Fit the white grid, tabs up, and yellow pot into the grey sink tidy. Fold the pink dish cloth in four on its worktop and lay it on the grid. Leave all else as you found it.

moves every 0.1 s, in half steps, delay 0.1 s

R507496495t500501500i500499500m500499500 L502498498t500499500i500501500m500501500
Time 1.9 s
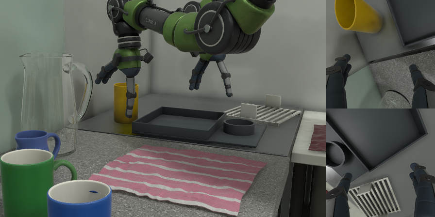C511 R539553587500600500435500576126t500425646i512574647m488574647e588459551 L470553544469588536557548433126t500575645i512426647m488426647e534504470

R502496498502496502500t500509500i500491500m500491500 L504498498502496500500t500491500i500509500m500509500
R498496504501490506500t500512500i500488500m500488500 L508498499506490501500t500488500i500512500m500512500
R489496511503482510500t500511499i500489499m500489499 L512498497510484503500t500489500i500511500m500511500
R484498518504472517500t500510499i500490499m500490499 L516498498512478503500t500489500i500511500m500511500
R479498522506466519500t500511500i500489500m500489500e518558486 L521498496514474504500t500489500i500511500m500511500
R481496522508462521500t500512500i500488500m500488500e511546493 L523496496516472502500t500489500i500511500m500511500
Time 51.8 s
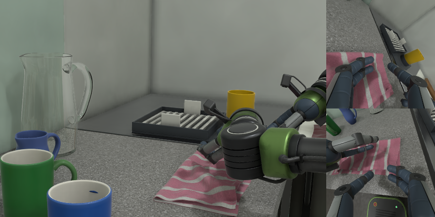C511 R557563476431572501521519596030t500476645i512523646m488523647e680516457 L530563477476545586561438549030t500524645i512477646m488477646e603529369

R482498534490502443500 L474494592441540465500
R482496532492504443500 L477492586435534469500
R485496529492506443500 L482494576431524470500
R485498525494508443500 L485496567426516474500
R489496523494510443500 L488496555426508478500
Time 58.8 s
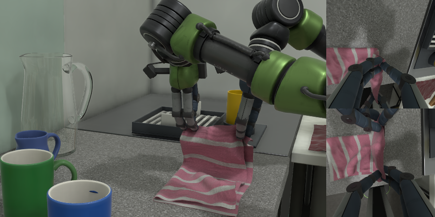C511 R541553458488596523537482591000t500494647i512507648m488507648e634529476 L515553470513596525534472590000t500508647i512495648m488496648e571522393

R465518394523502488500 L463522395526502487500
R468530404515502488500 L468534406520504486500
R473542417509504487500 L471546418513506487500
R476552427505504487500 L474554427509508487500
R477558431504504486500 L475558431507508487500
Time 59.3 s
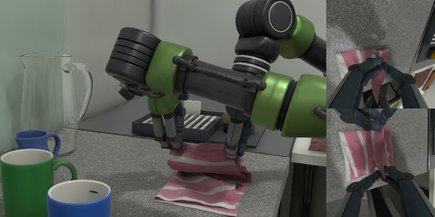C511 R534558439496593537536467587000t500494647i512507648m488507648e618527469 L508558451523589540532455583000t500508647i512495648m488496648e571524384

R477560435501504488500 L477560435505508487500
R480552443501504490500 L480552443505508489500
R485542454501504492500 L485542454503506490500
R493526471 L491524471
L500512486500502498500
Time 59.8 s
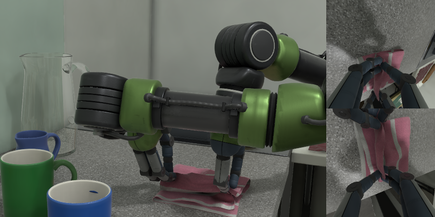C511 R530569427505592539535462586000t500494647i512507648m488507648e609524462 L504569439532585542532449579000t500508647i512495648m488496648e565522381

R500504496498500500500
hold
hold
hold
hold
hold
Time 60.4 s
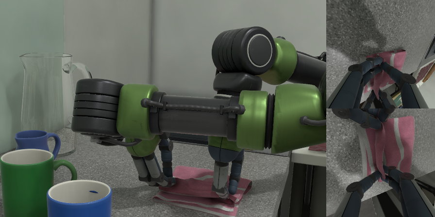C511 R529570426506592538535463586000t500494647i512507648m488507648e608524461 L504570438533585542533448579000t500508647i512495648m488496648e564521381

R504498502 L502500502
L502500504
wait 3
Rt500508496 L502498500t500491496
R500498500t500502498i500499498m500498498 L502496498t500496497i500502498m500502498
R500498500500502500500t500491499i500508499m500508499 Lt500504498i500493499m500493498
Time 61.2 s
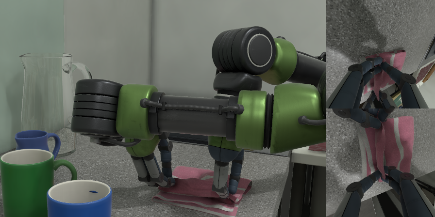C511 R529570426506592538535463586000t500494647i512507648m488507648e608524461 L504570438533585542533448579000t500508647i512495648m488496648e563521381

R498498496498502500500t500484499i500514499m500514499 L503496494498500500500t500510499i500488499m500487499
R495502487487502505500t500484500i500514500m500514500 L498500484492500503500t500511500i500487500m500486500
R491506473473500509500t500490500i500509500 L493504471483500504500i500492500m500491500
R486508462462500512500 L486506458477500508500t500503500
R485500456458500514500 L485500452475500509500
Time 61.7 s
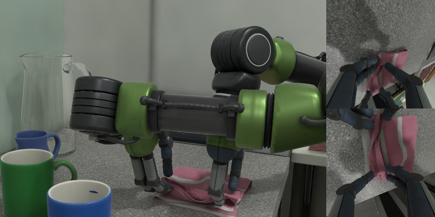C511 R528570424505594533537468587026t500478646i512521647m488521647e608524462 L503570436532587539533452581018t500518646i512483646m488483647e564521381

R488476464460500514500 L488476460481498512500
R496450479464500514500 L493448473488494515500
R507436511472500515500 L496422483498494520500
R518436538478500514500 L493408487503494525500
R529456570 L488406483509496531500
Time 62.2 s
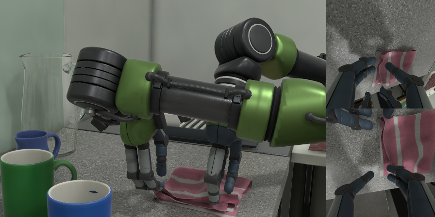C511 R526565418495600508538494592028t500477646i512522647m488522647e612525466 L500565429523593529535464586020t500519646i512482646m488482646e566522379

R534476592 L480410478512498534500
R530492608494500499500 L481422476512500534500
R522498615492498497500 L481434476511500529500
R503502617489496495500 L488454483508500521500
R488506611487496493500 L493472489
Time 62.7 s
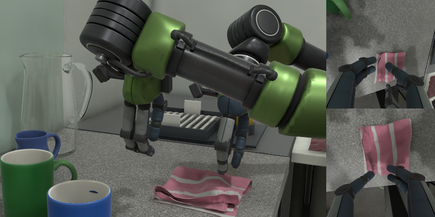C511 R531560435492600501538502592028t500477646i512522647m488522647e622528473 L496548425503593536541466585020t500519646i512482646m488482646e570524377

R482506595487496493500
R482504570489496495500 L500494500500500502500
R489502543492498497500
R496500522 L502498500
hold
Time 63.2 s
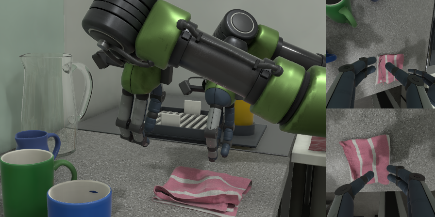C511 R528561452496600492536509593028t500477646i512522647m488522647e620528476 L495545423498593538543467584020t500519646i512482646m488482646e570524376

hold
hold
hold
R502510502
R502524502
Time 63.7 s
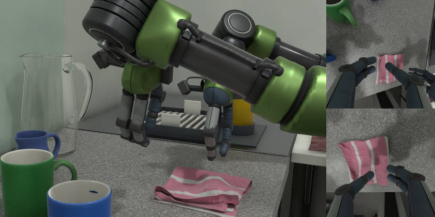C511 R528561453497600491536509593028t500477646i512522647m488522647e620528476 L495545423498593538543467584020t500519646i512482646m488482646e570524376

R502540502500502498500
R502552502
R502554502
R502550502500502500500
R502540502
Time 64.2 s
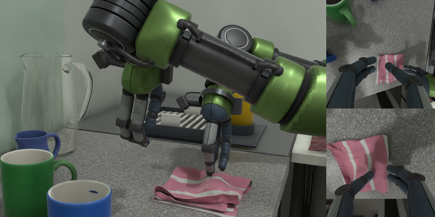C511 R527570454498600492537509593028t500477646i512522647m488522647e621528476 L495545423498593538543467584020t500519646i512482646m488482646e570524376

R502532500t500505500i500496500m500495500
R502522498i500495500
R500510496t500505500i500495500m500494500
R499504492t500505500i500495500m500494500
R499502492t500505500i500495500m500495500
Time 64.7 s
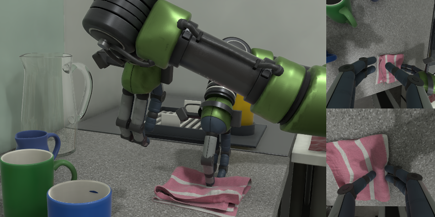C511 R527575453497600492537509592018t500482646i512517646m488516647e622528476 L495545423498593538543467584020t500519646i512482646m488482646e570524376

R499502490t500506500i500496500m500495500
R499502492t500506500i500496500m500495500
R499502492t500506500i500496500m500495500
R499502492t500506500i500495500m500495500
R499502492t500506500i500495500m500494500
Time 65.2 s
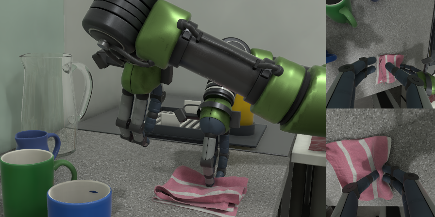C511 R527575452497600491537509592005t500489646i512512647m488510647e621528476 L495545423498593538543467584020t500519646i512482646m488482646e570524376

R499502492t500500499i500494500m500494500
R499504490i500493499m500497499
R499504490t500500499i500492499
Ri500493499
R500500496i500493499
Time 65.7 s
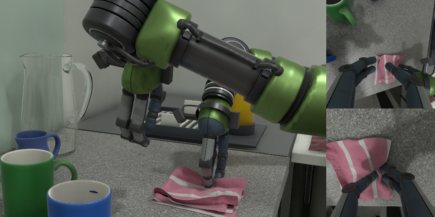C511 R526575450497600492537509592003t500488646i512507648m488508647e620528476 L495545423498593538543467584020t500519646i512482646m488482646e570524376

R502488498t500504498i500496498m500496498
R502472500t500508497i500494497m500493497
R500446502t500509496m500492497
R497422506
R491400511t500508497
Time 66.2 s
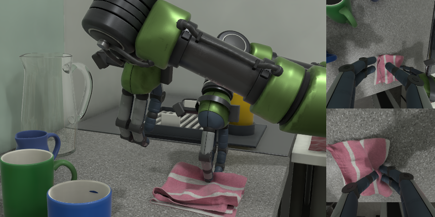C511 R526570450497600492537509592001t500488646i512506647m488507647e620528476 L495545423498593538543467584020t500519646i512482646m488482646e570524376

R484386518
R479382526
R477386528
R479406526
R484428520
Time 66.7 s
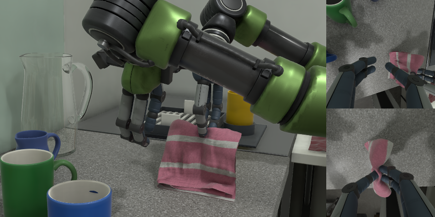C511 R522548454497600491537509592001t500488646i512506648m488507647e612526476 L495545423498593538543467584020t500519646i512482646m488482646e570524376

R493456511
hold
hold
hold
hold
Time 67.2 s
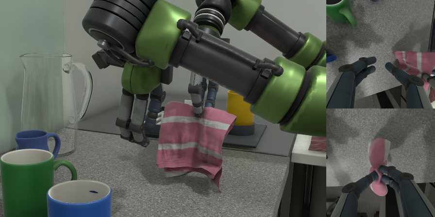C511 R520541455497600492537509592001t500488646i512506648m488507647e606524477 L495545423498593538543467584020t500519646i512482646m488482646e570524376

hold
hold
hold
hold
hold
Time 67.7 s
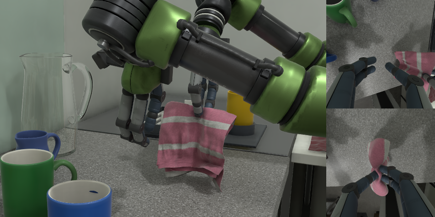C511 R520541455497600492537509592001t500488646i512506648m488507647e606524477 L495545423498593538543467584020t500519646i512482646m488482646e570524376

hold
hold
hold
hold
hold
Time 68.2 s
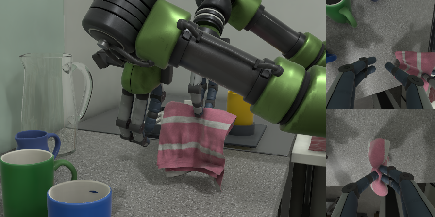C511 R520541455497600492537509592001t500488646i512506648m488507647e606524477 L495545423498593538543467584020t500519646i512482646m488482646e570524376

R502498500
hold
hold
hold
hold
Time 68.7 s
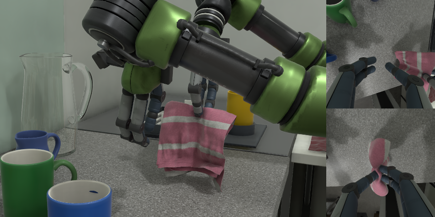C511 R520541455497600492537509592001t500488646i512506648m488507647e606524476 L495545423498593538543467584020t500519646i512482646m488482646e570524376

R498496516
R494494536500502502500
R486490571
R481486603502504502500
R476482628502504502500
R472480642502506502500
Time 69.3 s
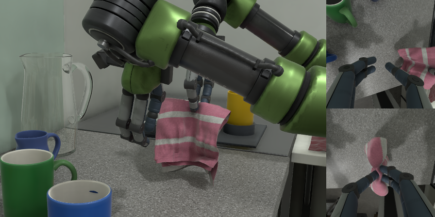C511 R518540464496600492538509592001t500488646i512506648m488507647e604524479 L495545423498593538543467584020t500519646i512482646m488482646e570524376

R472478648502506502500
R470478650502506502500
R469478652502506502500
R471478652502506504500
R473478652502506504500
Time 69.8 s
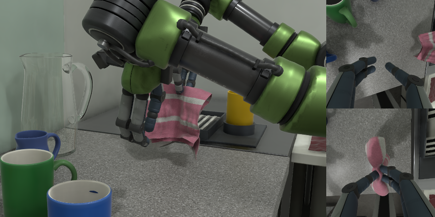C511 R512536493495600492542509590001t500488646i512506648m488507647e596520489 L495545423498593538543467584020t500519646i512482646m488482646e570524376

R477482650502506504500
R486486647500506502500
R498492645498506502500
R513500638498506502500
R526508634496508504500
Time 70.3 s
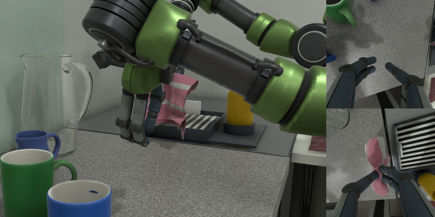C511 R507534522493599492545510589001t500488646i512506648m488507647e589512503 L495545423498593538543467584020t500519646i512482646m488482646e571524376

R534516626496506504500
R539524621494504503500
R538532611
R537542601496498504500
R532550592496494502500
